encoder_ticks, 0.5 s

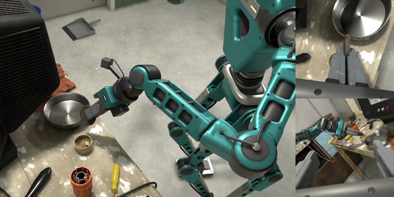R joints 34 42 -7 82 -55 85 -43, 497 -236 255, 13 99 -7, 91 -15 -39, 94. L joints 55 50 -64 109 -139 64 -1, 553 188 98, 64 -16 -75, -69 -55 -47, 7. Torso joints 157. Camera 524 759 721, -15 -70 -70, -99 14 8
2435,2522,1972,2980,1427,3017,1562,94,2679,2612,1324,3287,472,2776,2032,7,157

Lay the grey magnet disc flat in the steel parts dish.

2435,2523,1972,2981,1427,3017,1562,94,2774,2366,1171,3132,245,2928,1928,0,157
